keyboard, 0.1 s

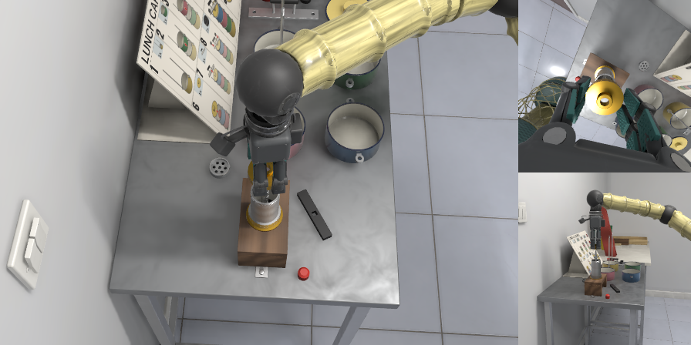R 20 901 488, 0 100 0, -14 0 99, 57. Base. Camera 1157, 1 88 47, 100 -1 0

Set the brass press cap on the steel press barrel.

> x10
